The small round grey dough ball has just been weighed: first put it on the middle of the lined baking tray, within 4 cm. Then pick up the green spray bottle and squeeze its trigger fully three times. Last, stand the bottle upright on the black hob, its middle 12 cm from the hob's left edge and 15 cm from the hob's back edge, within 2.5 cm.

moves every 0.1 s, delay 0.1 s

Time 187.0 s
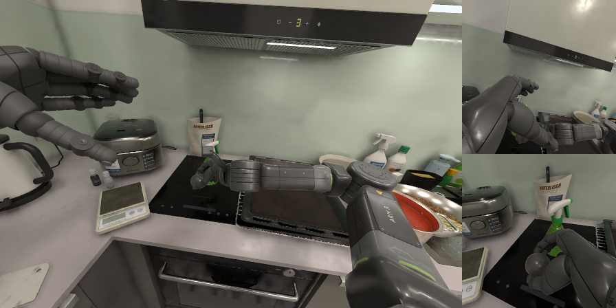C527 R483584358434574514507487599042t515518624i524575625m506575625r490540564l479539558e591557325 L468514297583540539516549414096t515512623i521394624m504394625r487393622l472396602e406582254

R559498507500511500500t500501500
R558499509500511500500
R558500512500510499500
R558500514500510499500
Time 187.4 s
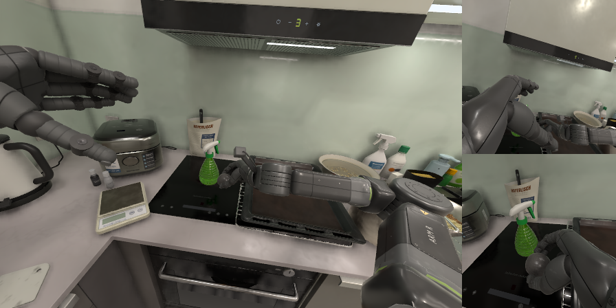C527 R505584361436573524521487597042t515518624i524575625m506575625r490540564l478539559e608559311 L468514297583540539516549414096t515512623i521394624m504394625r487393622l472396602e405582254

R557500515500510500500e528508462
R557500517500511500500e525509462
R556501519500511500500e520510465
R555501520500510500500e516507468
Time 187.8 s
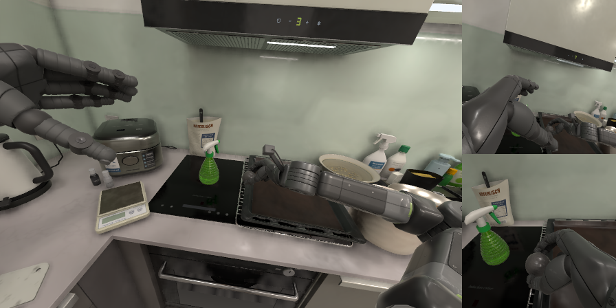C528 R528584367440574532534487593042t515518624i524575625m506575625r490540564l478539559e620562296 L468514297583540539516549414096t515512623i521394624m504394625r487393622l472396602e405582254

R554502520500510500500
R554502521500511500500r500500501
R553503521500511499500
R552507520500510499500
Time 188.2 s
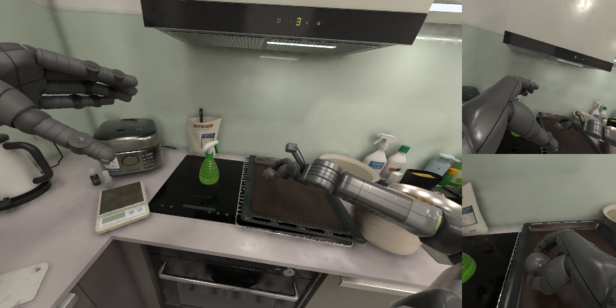C527 R550585376445574539546488588042t515518624i524575625m506575625r490540564l478539559e625564284 L468514297583540539516549414096t515512623i521394624m504394625r487393622l472396602e405582254

R546515517500507500500e505504484
R539524514
R528531509
R519534506
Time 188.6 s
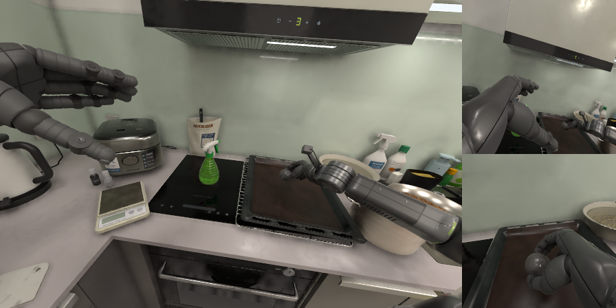C527 R568591383449574544555488583042t515518624i524575625m506575625r490540565l478539559e627565278 L468514297583540539516549414096t515512623i521394624m504394625r487393622l472396602e405582254

R511530502
R505522501
R501511499t500498500i500503500m500502500
Rt500494500i500507500m500506500
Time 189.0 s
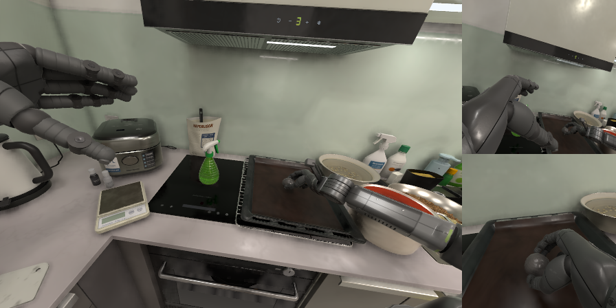C527 R574603384449574544555488583042t515518624i524575625m506575625r490540565l478539559e627565276 L468514297583540539516549414096t515512623i521394624m504394625r487393622l472396602e405582254

R499499499t500491500i500510500m500509500r500500501l500500501
Rt500492500m500508500
hold
hold
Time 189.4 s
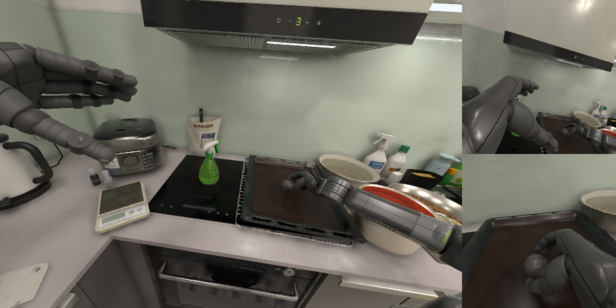C527 R574604384449574545555488583058t515510624i524584626m506584625r490540566l478539559e627565276 L468514297583540539516549414096t515512623i521394624m504394625r487393622l472396602e405582254

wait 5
R499498500
hold
hold
hold
R502489496t500495500i500505500m500505500
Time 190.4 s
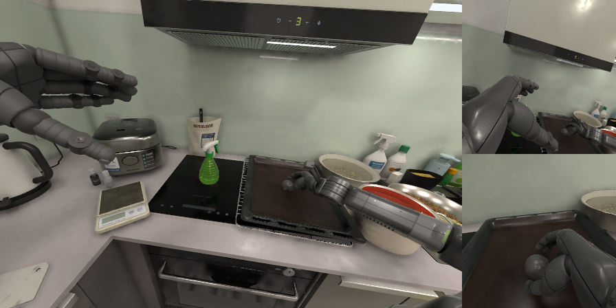C527 R574604385449574544555488583061t515508624i524585625m506585625r490540566l478539560e627565276 L468514297583540539516549414096t515512623i521394624m504394625r487393622l472396602e405582254

R505477494t500490500i500510500m500510500
R506463492e504499487
R503455491501500500500
R493448493502500501500i500502500
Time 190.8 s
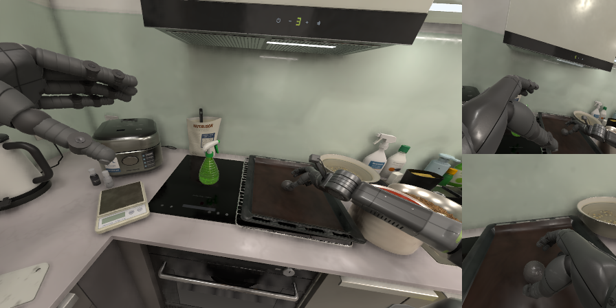C527 R576595383449574545555488583079t515500624i524594626m506594625r490540566l478539560e628564274 L468514297583540539516549414096t515512623i521394624m504394625r487393622l472396602e405582254

R482446495504500503500
R471447499506499505500
R466449501508500506500
R462450502509500506500
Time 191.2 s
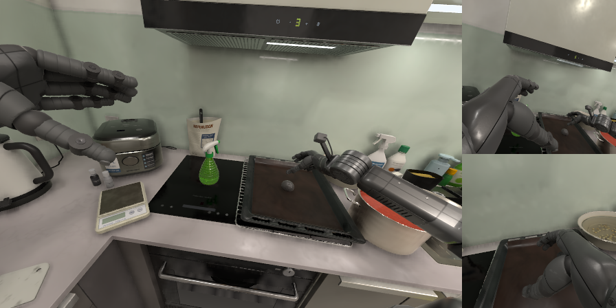C527 R569575382446569549555485582082t515498624i524595626m506595625r490540566l478539560e627564275 L468514297583540539516549414096t515512623i521394624m504394625r487393622l472396602e405582254

R462451501509500506500e490500529
R459455501509500506500e488499532
R456461502509500506500
R448471503509499506500
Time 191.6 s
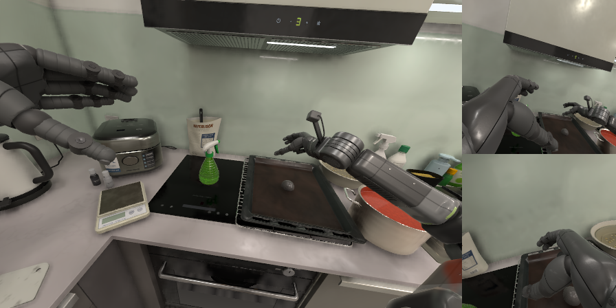C527 R554557383441558556557480580082t515498624i524595626m506595625r490540566l478539560e624563286 L468514297583540539516549414096t515512623i521394624m504394625r487393622l472396602e405582254

R443484503509499506500
R441500504509500506500
R442512503508500507500
R444523503508500507500
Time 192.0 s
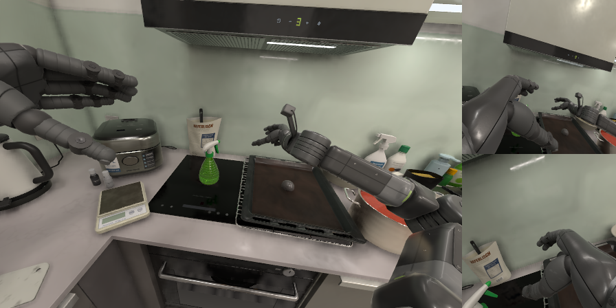C527 R532552385437546562558475577082t515498624i524595626m506595625r490540566l478539560e616560301 L468514297583540539516549414096t515512623i521394624m504394625r487393622l472396602e405582254

R448530503509500507500
R450536502509500506500
R455538502509500506500
R461536501508500506500e467509527
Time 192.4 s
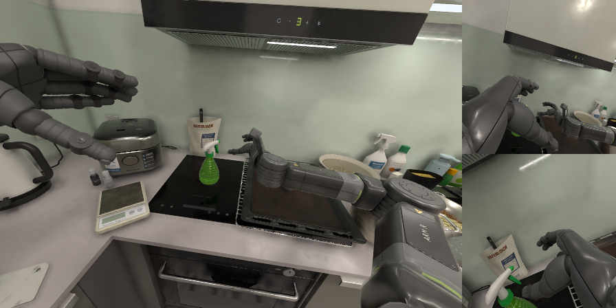C527 R512564387434534567560472574082t515498624i524595626m506595625r490540566l478539560e605560314 L468514297583540539516549414096t515512623i521394624m504394625r487393622l472396602e406582254

R468532501507500505500
R476523500505500504500
R482518499503499502500
R491509499502500501500
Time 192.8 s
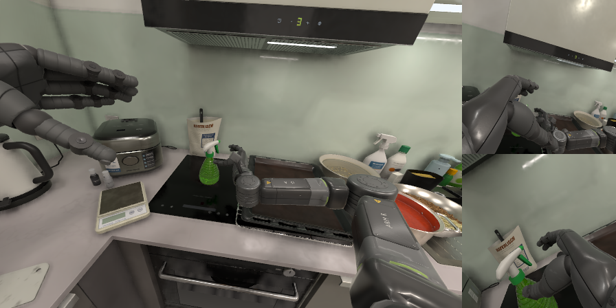C527 R500576388432524569562469572082t515498624i524595626m506595625r490540566l478539560e594564323 L468514297583540539516549414096t515512623i521394624m504394625r487393622l472396602e406582254

hold
R500498499
hold
hold
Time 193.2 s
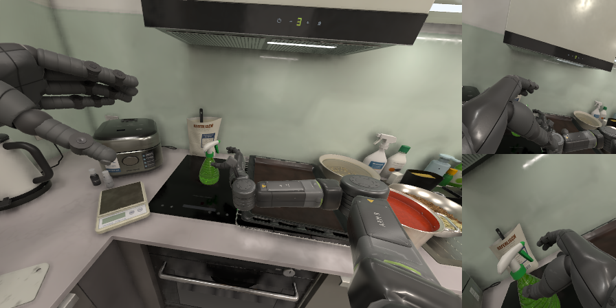C527 R499577388432523569562469572082t515498624i524595626m506595625r490540566l478539560e591565325 L468514297583540539516549414096t515512623i521394624m504394625r487393622l472396602e406582254

hold
R493501506t500503500i500498500m500497500
R487503513i500499500m500499500
R481505518t500506501i500498500m500497500r500500498l501500498
R480505519t500502500i500497500m500498500r499500500l501500500e481511509
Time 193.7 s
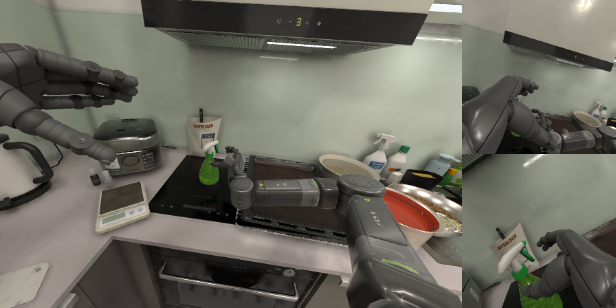C527 R496578391432523569562469572078t515501624i524594626m506593625r490540566l478539560e588566327 L468514297583540539516549414096t515512623i521394624m504394625r487393622l472396602e406582254

R482504517t500504500i500498500r500500499l501500500e481513508
R486503513t500499500r500500501l500500501e486513505
R493500507i500499500e491508503
R497498502t500498500
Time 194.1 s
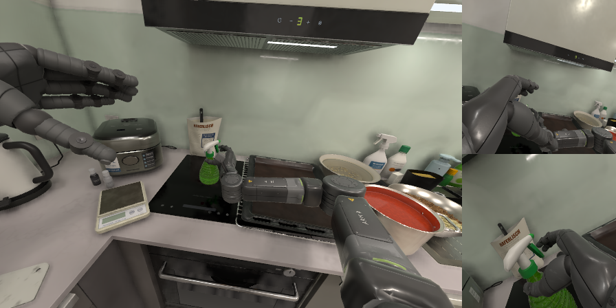C528 R490580398432523569562469572073t515504625i524592626m506592625r490540565l479539559e582570329 L468514297583540539516549414096t515512623i521394624m504394625r487393622l472396602e406582254

R500498499500500500500
R500498498t500501500i500498500m500497500
Rt500503500i500496500m500495500
Ri500496500m500495500
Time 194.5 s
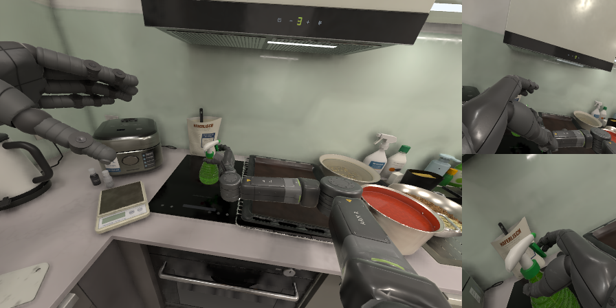C528 R489580398432523569562469572072t515503625i524590626m506590625r490540566l479539560e581571330 L468514297583540539516549414096t515512623i521394624m504394625r487393622l472396602e406582254

Rt500503500i500496500m500495500
Rt500503500i500496500
Rt500503500
Rt500503500i500501500m500499500
Rt500502500i500499500m500498500
Rt500504500i500498500m500497500r500500498l500500498
Ri500496500r500500497
Rr500500497l501500497
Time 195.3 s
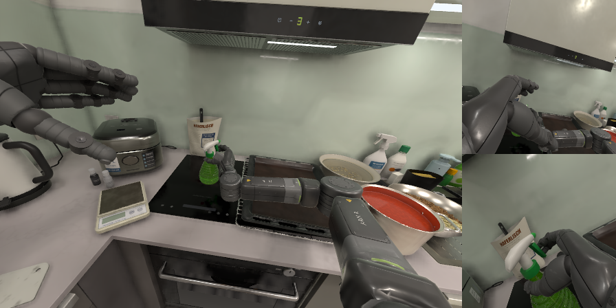C528 R489580398432523569562469572064t515507625i524586625m506585625r490540565l479539559e581571330 L468514297583540539516549414096t515512623i521394624m504394625r487393622l472396602e406582254

Rm500497500r500500497
Rt500504500r500500497l501500498
Rr500501498l500501498
Rm500497499r500501498
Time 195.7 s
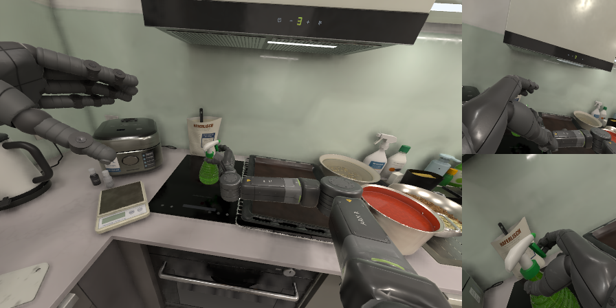C528 R489580398432523569562469572063t516507625i524585625m506585626r490540561l479539556e581571330 L468514297583540539516549414096t515512623i521394624m504394625r487393622l472396602e406582254

Rl500501499
hold
hold
Rt499504500
hold
hold
Rt500504500
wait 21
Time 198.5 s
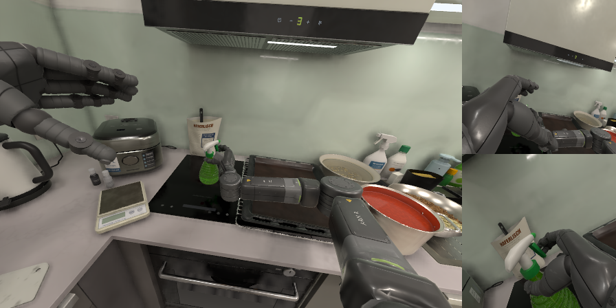C528 R489580398432523569562469572063t515507625i524585625m506584625r490541560l479541554e581571330 L468514297583540539516549414096t515512623i521394624m504394625r487393622l472396602e406582254

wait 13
R500491498500497500500t500505500m500497500
R500483499500494500500t500506500i499496500r499501499l500500499
R498472503500491500500m500496500
R494466507500488500500t502507500r500501499
R487465515500485501500t504507500i500498500r500500499
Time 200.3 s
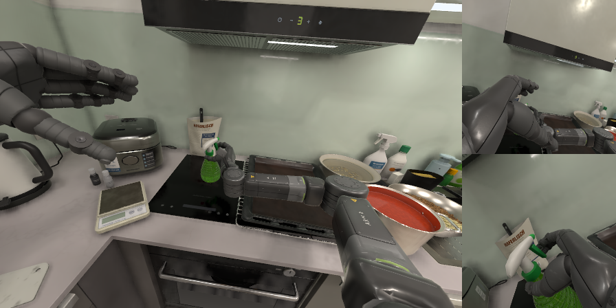C528 R489576399427524564557469576062t513507624i523583625m506584625r490542559l478541554e584569328 L468514297583540539516549414096t515512623i521394624m504394625r487393622l472396602e406582253

R481470523500482501500
R476477529500481501500l500500499
R474484530499481500500
R476487527499483500500
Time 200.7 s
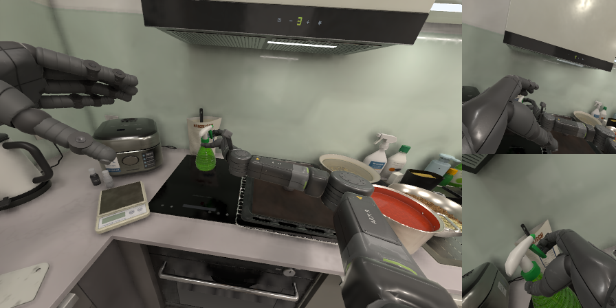C528 R482565406415523547540470587061t515507624i523584626m506583625r490542558l478541553e583566329 L468514297583540539516549414096t515512623i521394624m504394625r487393622l472396602e406582254

R480489522500485500500
R485491516500489501500
R488493511500492501500
R493495505
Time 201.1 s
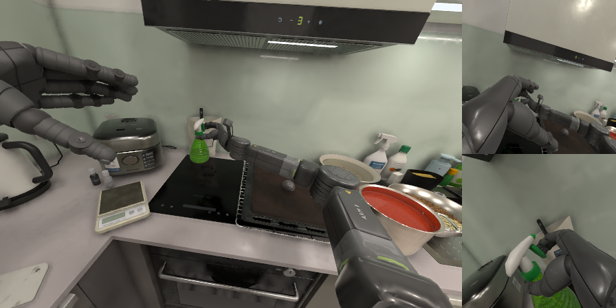C528 R474561415407523528521470593061t515507624i523584626m506583625r490542558l478541553e576564332 L468514297583540539516549414096t515512623i521394624m504394625r487393622l472396602e406582253

hold
R500498499
hold
hold
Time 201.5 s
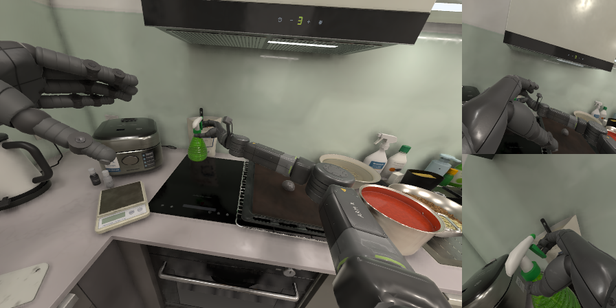C528 R472561417406523525518471594061t515507624i523584626m506583625r490542558l478541553e573563333 L468514297583540539516549414096t515512623i521394624m504394625r487393622l472396602e406581253

Rt502509500i500497500m500496499
Rt503520498i500492499m500491498l501500501
Rt504531496i499486499m500485497l501500500
Rt504535494i499484498m500484496r500501499l500501499
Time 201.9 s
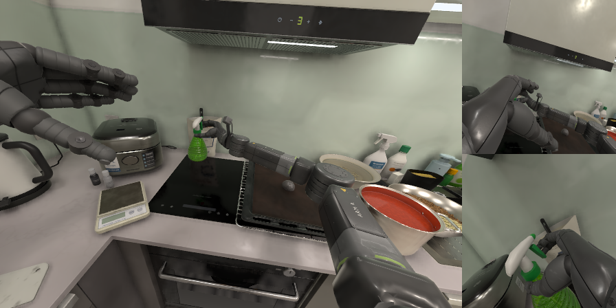C528 R472561417406523525518471594060t515508624i523583625m506583625r490542558l478541553e573563333 L468514297583540539516549414096t515512623i521394624m504394625r487393622l472396602e406581253

Rt504534492i499481497m500483496r500501498
Rt504532492i499478496m499484496
Ri499478496m499486497l500500499
Rm499487497
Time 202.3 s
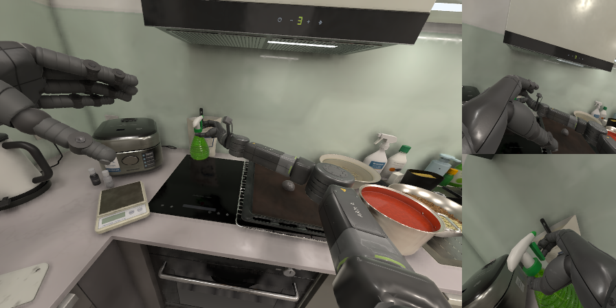C528 R472561417406523525518471594046t514516624i523580625m506575624r490543557l478542552e573563333 L468514297583540539516549414096t515512623i521394624m504394625r487393622l472396602e406582253

Ri499480496
Rt506532492m500489497r500501499
Rt503519497i499489499m500494499
Rt500502500i500499500m500499500r500499500
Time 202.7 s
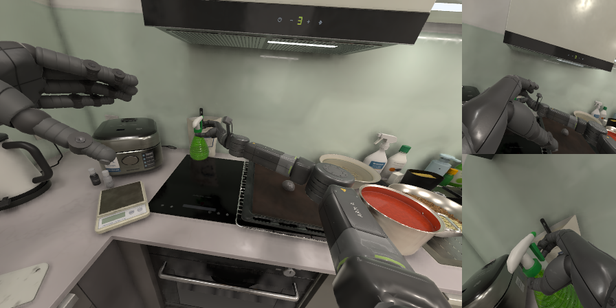C528 R472561417406523525518471594046t513515625i523579625m506574624r490543556l478541551e573563333 L468514297583540539516549414096t515512623i521394624m504394625r487393622l472396602e406582253

Rt500499500i500501500m500501500r500499501
Rt501501500i500501500m500500499
Rt501505500i500502500m500498499
Rt503505500i500499500r500498509l501498508
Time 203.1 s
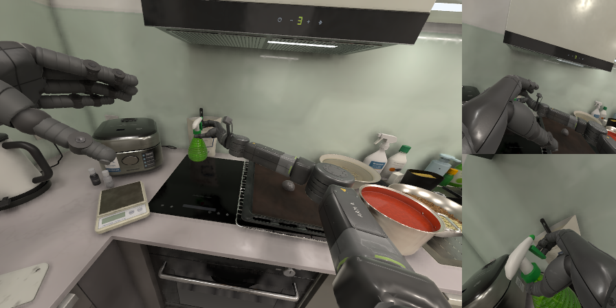C528 R472561417406523525518471594061t512505624i523581625m506581626r490542557l478541551e573563333 L468514297583540539516549414096t515512623i521394624m504394625r487393622l472396602e406582253

Rt503506500i500497500r500498507l501498506
Rr500499504l501499504
Rr500501498l500500499
Ri500498500
